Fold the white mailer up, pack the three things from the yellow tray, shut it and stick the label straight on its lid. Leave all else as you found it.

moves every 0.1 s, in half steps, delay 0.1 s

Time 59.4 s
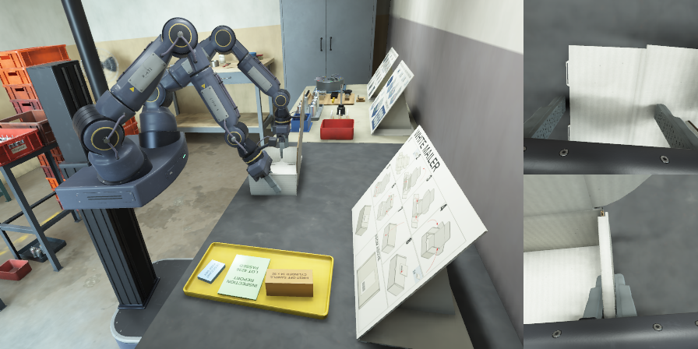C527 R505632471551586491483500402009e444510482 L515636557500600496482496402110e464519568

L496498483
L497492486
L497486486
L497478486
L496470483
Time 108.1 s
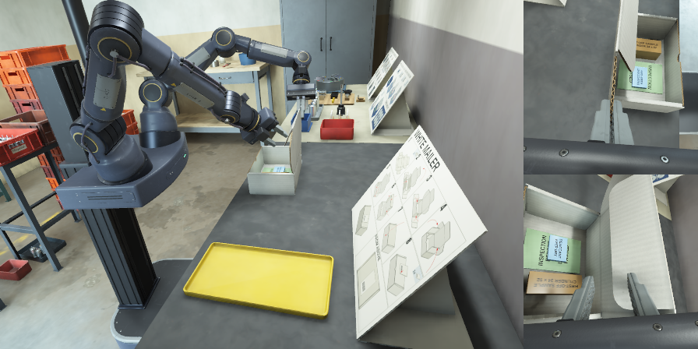C527 R509591483556566551581443486040e431502414 L532592535489579439401500517002e463521577

R464448460507502533500
R469436449508502536492e449460520
R502448427508500539500
R543472404511498543500
R563500395509498544500
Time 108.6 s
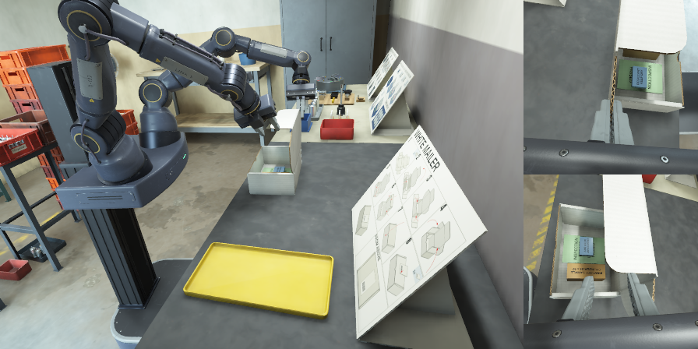C527 R503579471533576556594472483040e420493417 L531592535489579439401500517002e463521577

R561518409507500538500
R546532451503500525500
R525542497501500510500
R511544526
R505542532501500498484
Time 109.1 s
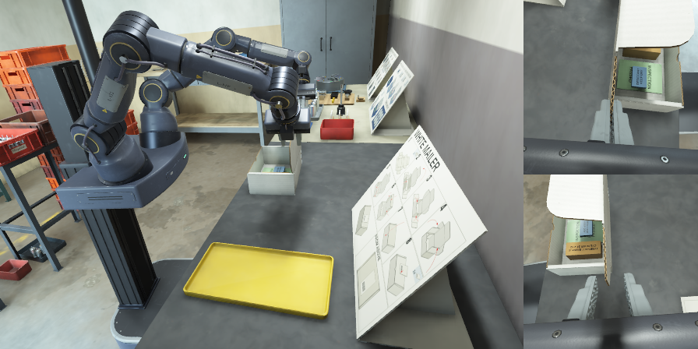C527 R517584453510579561599501483032e438508415 L532592535489579439402499517002e463521577

R503530525
R500518514500500500468
R500506507
hold
hold
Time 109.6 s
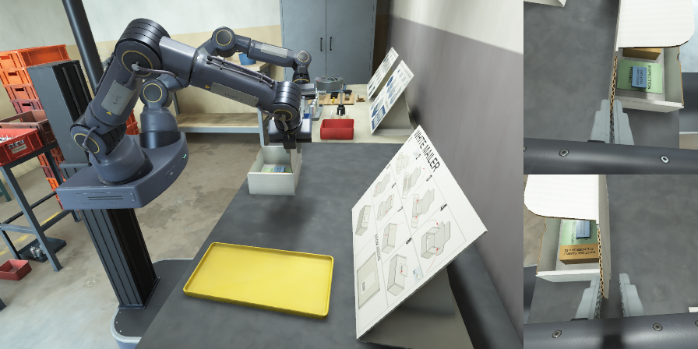C527 R518591459510578561599501483014e441511416 L532592535489579439402500517002e463521577

R500500500
hold
hold
R493500503499514497500 L490500501499488497500
R486500503499530497500 L483500501499472497500
R478500508499546497500 L476500501498456499500
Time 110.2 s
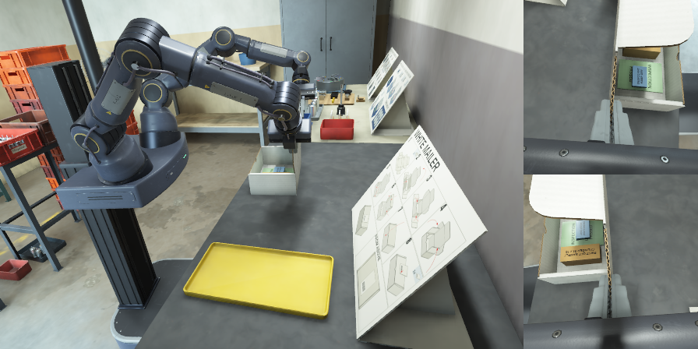C527 R517591459512578561598501480002e440510416 L531592535491579439401500514002e462519578

R476500511500558500500 L473500497500444500500
R477500516499566502500 L469500492499436502500
R475500520499574502500 L467500488499428502500
R476500525499578502500 L468500484499424502500
R478502526499576502500 L468500479499424502500
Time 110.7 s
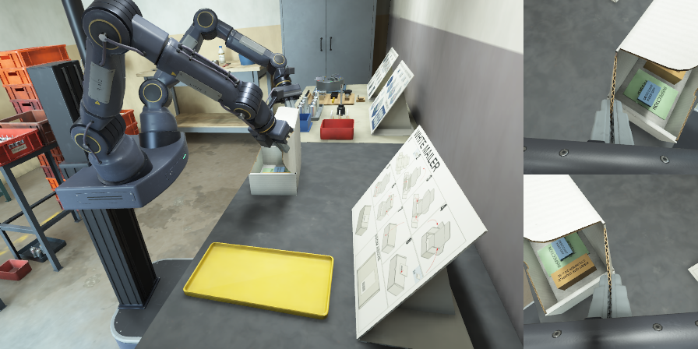C527 R512592462542578546573500432002e428496420 L525592535525578443408501461002e446502581

R486502525499564502500 L475500479499436502500
R490502522501556503500 L480500480499446502500
R493502522501552503500 L483500479499452502500
R496504521501552503500 L484502477499450502500
R499504521499550502500 L485502479499450502500
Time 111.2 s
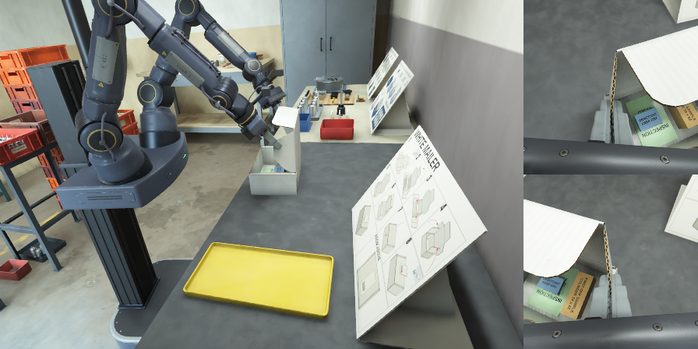C527 R508591469561578510516500401002e421485460 L519592530555578470451500413002e435488562

R498504518499546497500 L485502479498456499500
R496506517500540493500 L484504480496462495500
R492508512499530487500 L483506486496472488500
R487510508499520480500 L479510491495482482500
R482518505497510472500e505510515 L473518497495490475500
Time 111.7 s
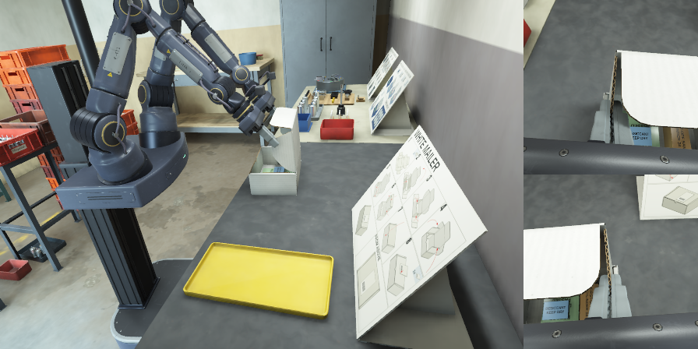C527 R506592474567573487480500402002e414492492 L516593526568573490485500401002e433486547

R476522504494504465500e523510501 L469524504495498468500
R472528503494502458500e540530519 L468530505493500460500
R470534502493502455500e546560554 L467534503491500456500
R472534503493502455500e542586579 L470536502491500456500
R475530503493502462500e532592580 L476532501492500464518
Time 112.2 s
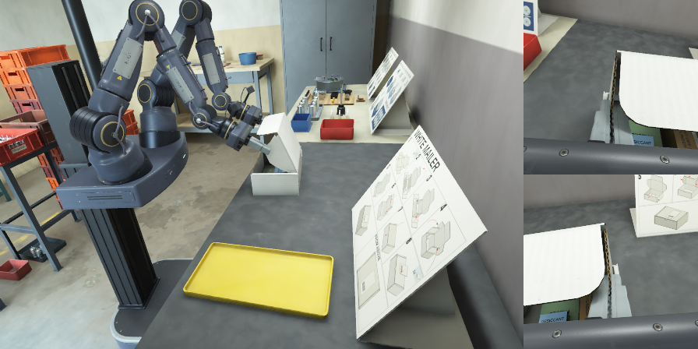C527 R499600475589542482478503402002e423504501 L508599527590541487487498401002e453502551

R483518501495500478500 L481522500494500480500
hold
hold
R497498501
R497500501500500500500
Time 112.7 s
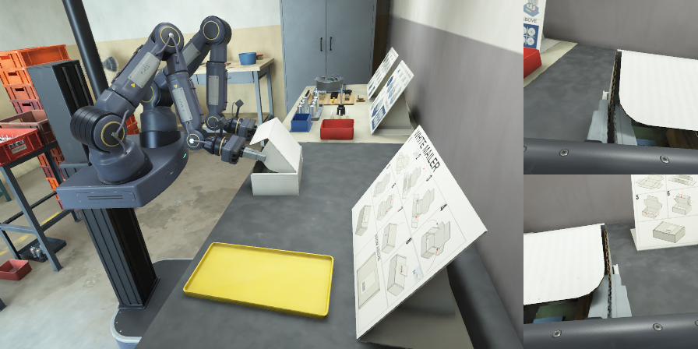C527 R497603475594529481479503402002e426512508 L506603527595528486486497401014e460510548

R497500501 L498498499
L487494501501500498500
L471490505503502499500
L461488513506506509500
L460484522509508520500
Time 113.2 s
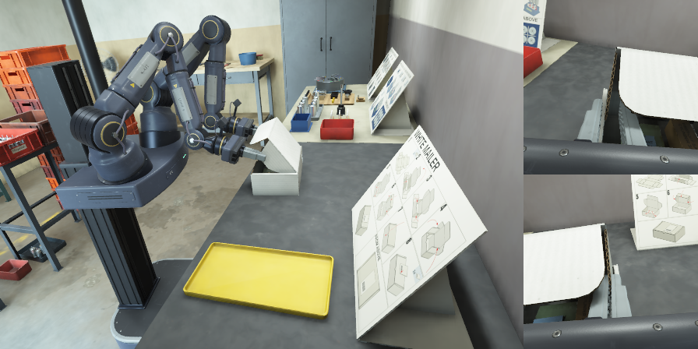C527 R497603475594529480479503402002e426512508 L502602528595529486486498401020e460509548

L473484538515506524500
L489482555521504526500
L501472558523504524500
L506458554524508522540
L510446535523516520540
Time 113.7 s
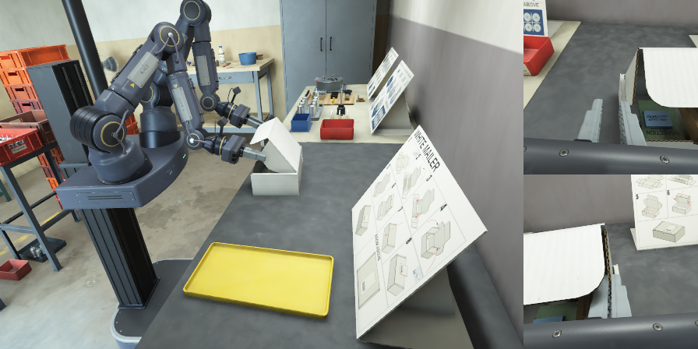C527 R497603475594529480479503402002e426512508 L497597539586550487480509402020e441491560

L515438514520524517540
L517434499520532520540
L518432488524538522540
L515444469527548525527
R497498501500500500500 L513462451531556530500
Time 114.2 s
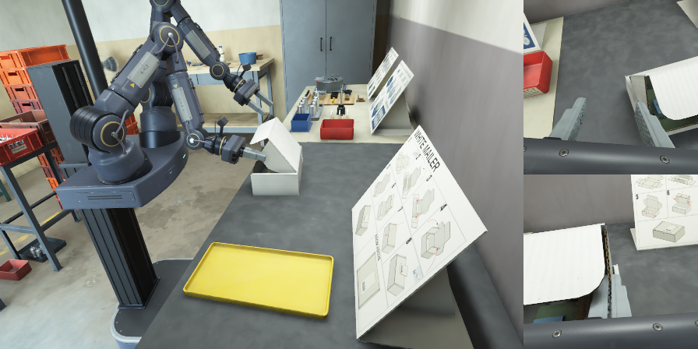C527 R497603475594529480478503402002e426512508 L503579542569569478450524417075e412480572

L511482438535562537500
L503502428538564544500
L499512428537564546500
L500514426536566547500
L501516429532562547500
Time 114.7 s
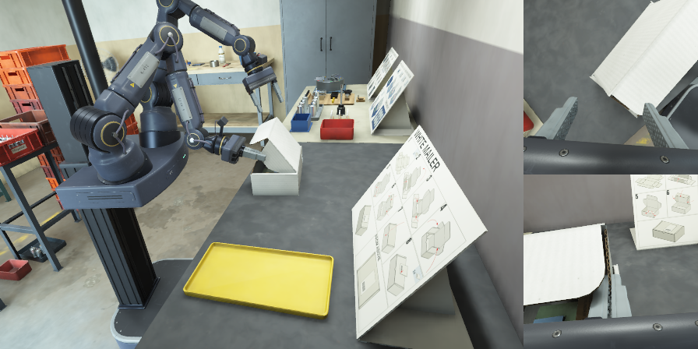C527 R496603475594529480478503402002e426512508 L505577525524595478406516469080e431485563

L498520430529560547500
L493532441526552545500
L488546452522542543500
L487548472515524531500
R497500501500500500518 L486542489510510518500
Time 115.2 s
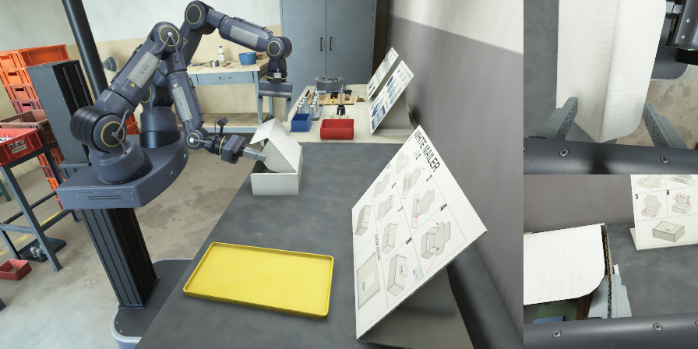C527 R496603475594529480478503402002e425512508 L504586509477597502404477516080e454503543

L491524499
L494508501501500503500
hold
hold
R498498499
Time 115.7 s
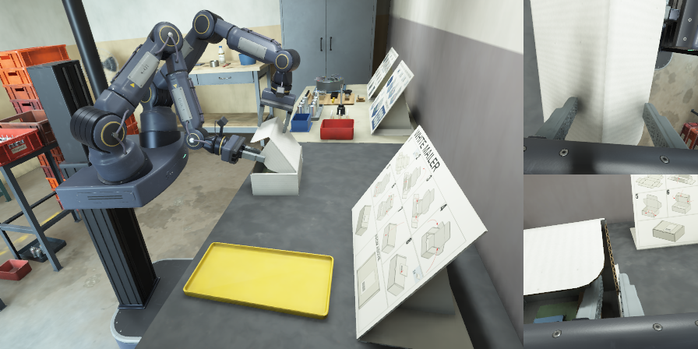C527 R496603476594529480478503402020e425512508 L503591509472596505406471517080e456506542

hold
hold
R488494500498498499500 L501502498500498500500
R477488499497496501500 L504506498
R464486496500494512500 L503508499499498497500
R460486488499492521500 L498508499500500496500
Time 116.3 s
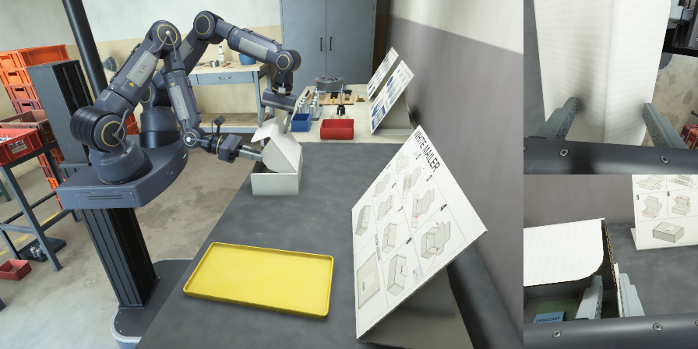C527 R493602476593531482480502402020e424511508 L504591508472596504406472517080e457506542

R465486470500494514500 L497514498500500493500e492494495
R474488455 L498524499499500487500
R481488445 L501536498497500479500
R483488446 L503544499495500471500
R482488448 L501544498496500466500
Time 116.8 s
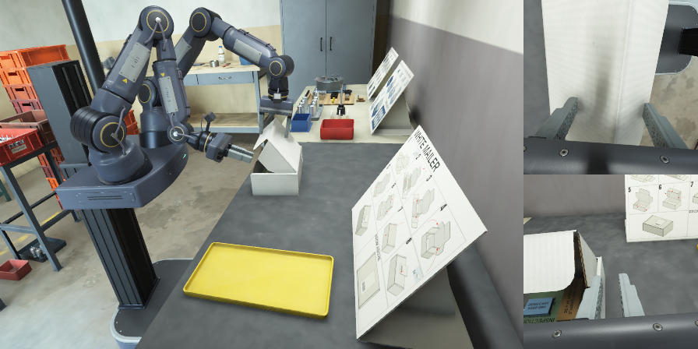C527 R486598466591539485484501401020e424501497 L504598508485599503403485517080e454504542

R484490444496502502510 L501542498494500465500
R506502439481502507500 L501538498493500470500
R526516434465504513500 L497538501495500475500
R537524431459504519500e522528514 L490534501498500482500
R537522431461502520500e526530512 L483530504499500487530
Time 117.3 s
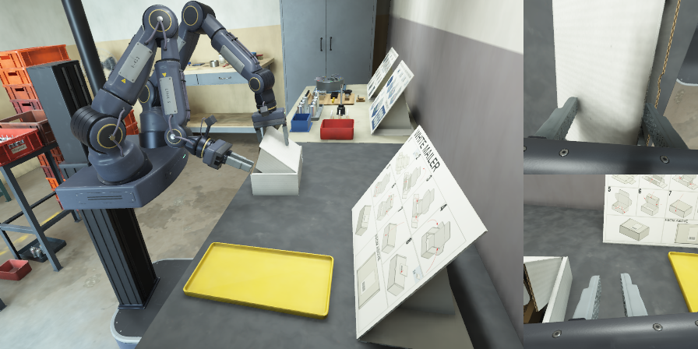C527 R488600447587543475482479404030e431503492 L505609508515599497403515517081e448497542

R537522428465500520500e531530503 L479524503500500500500
R534522429470498521500 L479516503502500511500
R532520428470496521500 L479514503504500517500
R531518427473496520500 L479514503504500517500
R529516426475496520500 L479518503502500516500
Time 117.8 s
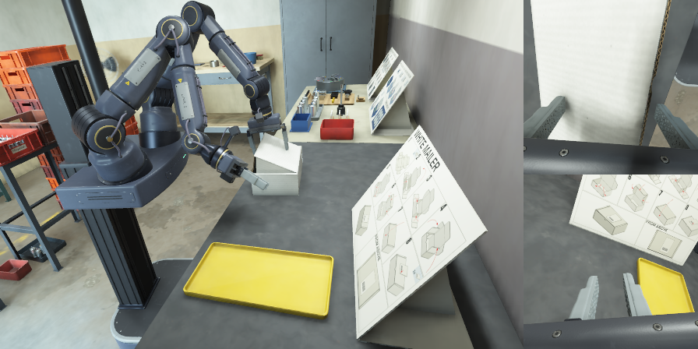C527 R498606427578550463492449414030e441511489 L500613509511599498402511517110e449498541

R527516425476496518500 L479524503503500514500
R526514424477494516500 L482520502502500511500
R525512421479494517500 L487518501502500508500
R521510423480494516500 L493514500
R521508420481494514500 L494510501501500506500
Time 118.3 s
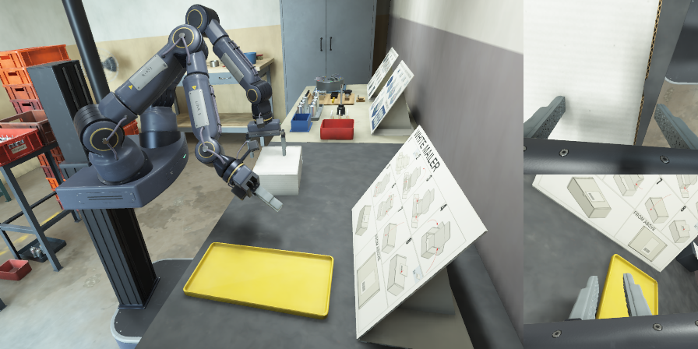C527 R506610406572554456507432427030e451517479 L498617509504600499402505517110e452501541

R518506421481492514500
R517504418481492514500e529526455
R513502420482492512500 L496494502
R513500418481492511500 L498478506
R512498419479490510500 L506454520
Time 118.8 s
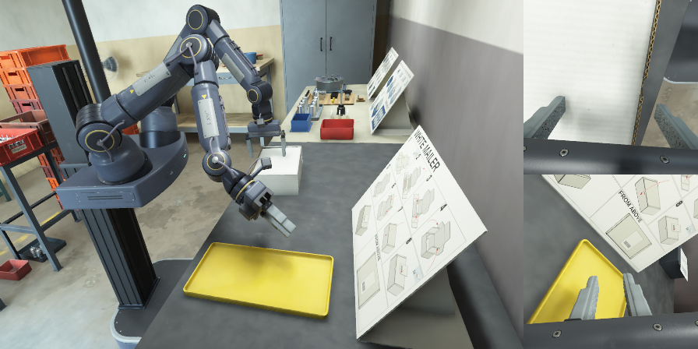C527 R510612384568555452521422440030e458523466 L498616510503600500401503517110e451501542

R511494421479488510500 L511442538499498502460
R512492419480488509500 L518452557499484502460
R513490420478488508500 L523472567500468500460
R515488422477484506500 L527486572500448500500
R517482423475482505500e513540454 L528490575499434502460
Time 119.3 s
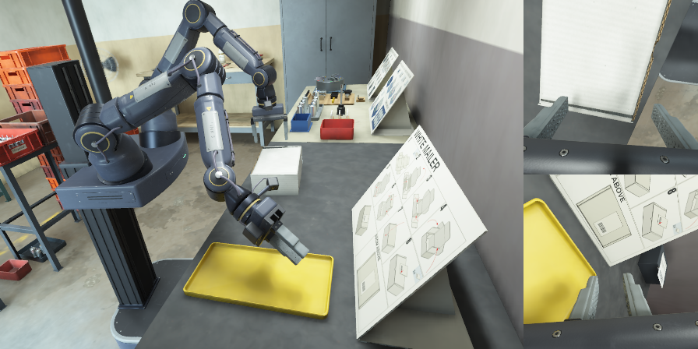C527 R514611364569552450533416458030e462529454 L503606523502600499400502500096e448497550

R517474423473482504500e512542455 L527492577499424502460
R518470428473480501500 L527492577500418500460
R515470443475482498500 L528492575500416500460
R510476459479486499500 L525492576499418502460
R506484480 L527492577499420502500
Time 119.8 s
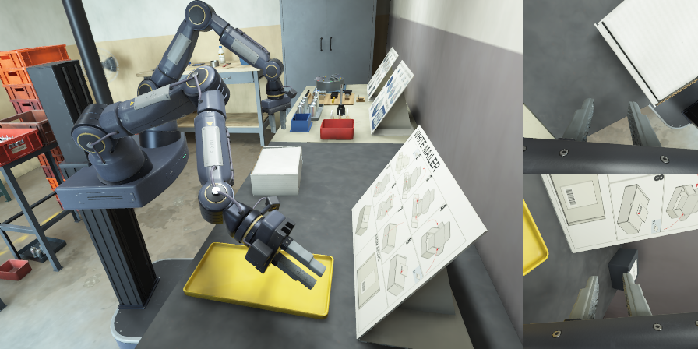C527 R518605346576542451540410485030e464539442 L511604543501600500426501433034e448497554

L526492574500424500500e514514500
R499496502 L521494564500430500500e514514497
L515496548500440500500e513514499
L508498524500466500500e510508499
R497498501 L502498508500488500500e506504499
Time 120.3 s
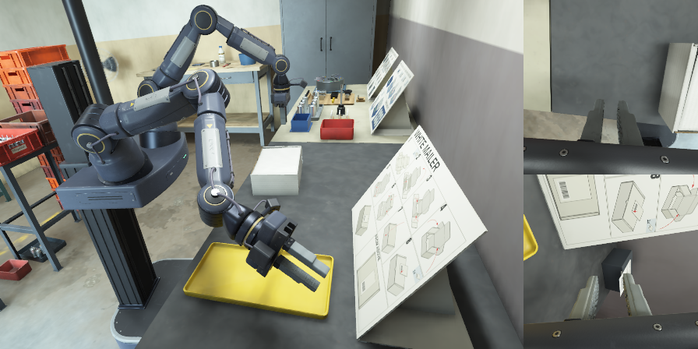C527 R519603344577541452541409488030e464540440 L517603559500600500482500402016e451500555

hold
hold
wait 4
R499496502
hold
hold
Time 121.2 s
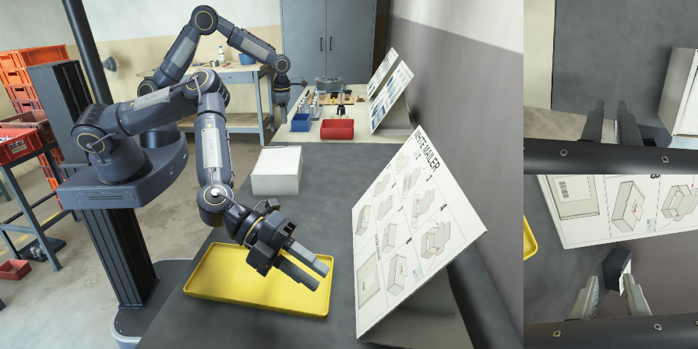C527 R519603344577541452541409488030e464540440 L517603559500600500483500401016e452500555

hold
B500496500
B502486500
B505471500
R499504494 B507458500
B508448500
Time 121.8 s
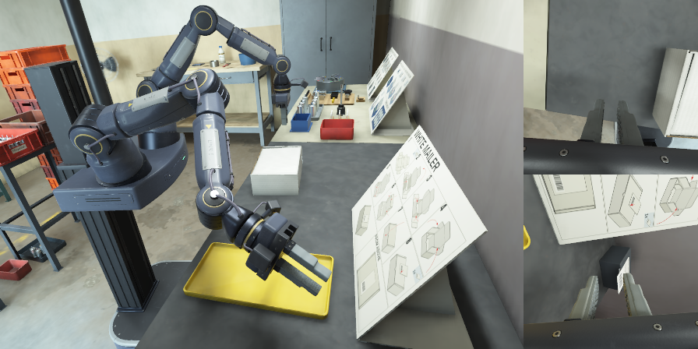C527 R519602339577541451541409488030e465540434 L517603554500600500483500401016e452500548

B508445500
B508445501
B508450501
B506460500
B504472500
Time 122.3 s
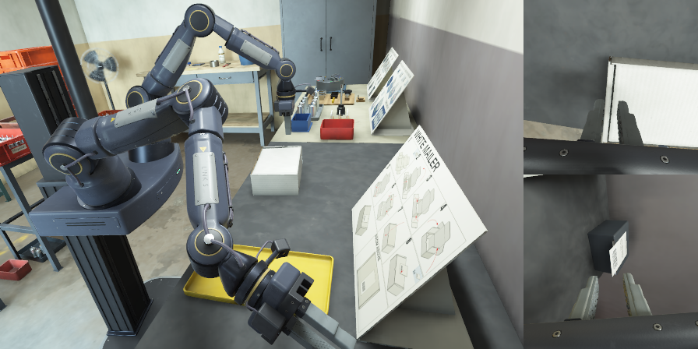C527 R522603309577541452541409488030e467540405 L519602524500600500483500401016e454500520

B502488500
hold
hold
hold
hold
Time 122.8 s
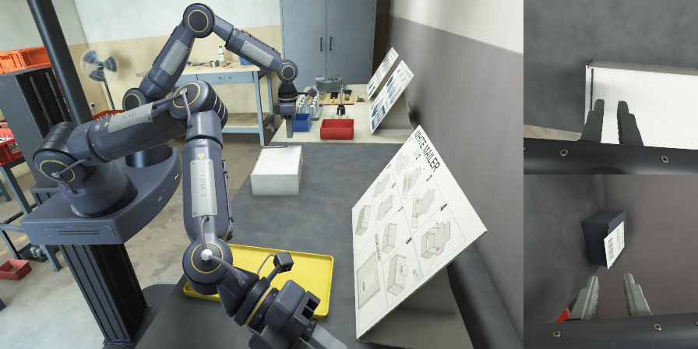C527 R522603303577541452541409488030e467540398 L520603518500600500483500401016e454500513

hold
hold
hold
R516508489
R536518478
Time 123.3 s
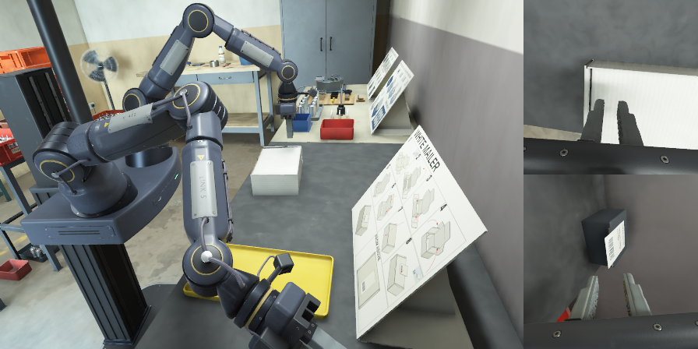C527 R524604302577541452541409488030e467541397 L520603517500600500483500401016e454500513

R547526471
R553528470
R554528468
R554528468498500499500
R555528467
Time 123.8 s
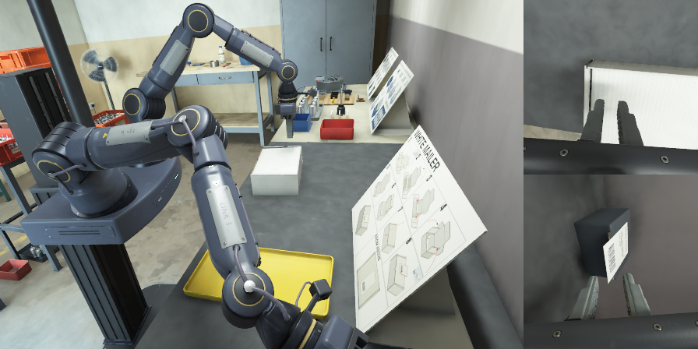C527 R538612293577541452541409489030e466552386 L520603517500600500483500401016e454500513

R554528468
R539518477500500500500
R522510488500500500484
R510500495
R501498498500500500470
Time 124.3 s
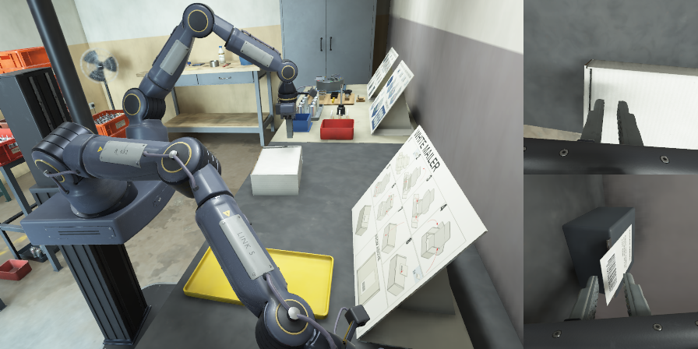C527 R547617287577541452541409489030e463560376 L520603517500600500483500401016e454500513

R499492502
R499486502
R499488502
hold
hold
